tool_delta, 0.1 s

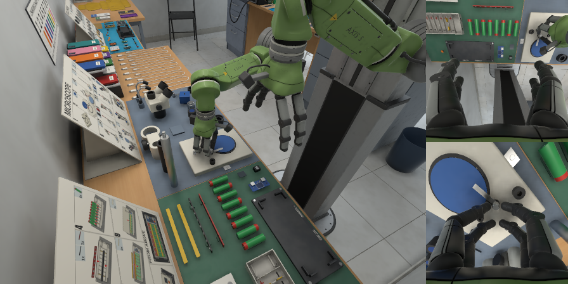R -25 573 552, -1 100 -1, -34 -2 -94, 16, tips 18 -17 145, 18 15 145, -18 11 145, -18 -10 145. L 129 316 388, 0 100 0, -42 0 91, 126, tips 18 74 147, 18 -74 147, -18 -74 147, -18 74 147. Base. Camera 614, 0 70 72, 100 0 0

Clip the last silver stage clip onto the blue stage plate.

R500500494500500500503t500500500i500503501m500507501r500494501 L500500500 B500500500
